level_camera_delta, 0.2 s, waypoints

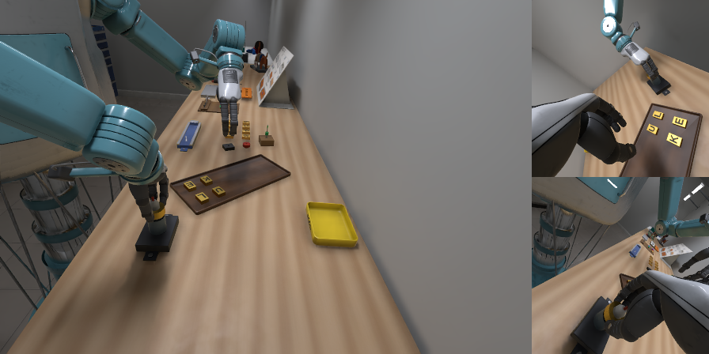R -192 345 400, 0 100 1, -9 -1 100, 30, tips 16 23 124, 21 68 125, 4 68 125. L -76 252 622, 0 100 0, -25 0 97, 33, tips 15 -22 125, 21 -70 125, 4 -71 125. Base. Camera 423, 5 53 84, 100 -9 0

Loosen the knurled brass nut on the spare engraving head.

R501500500500443499486t500518495i499487496m500495498 L500501500500500500499t500500500i500501500m500501500 B500501500
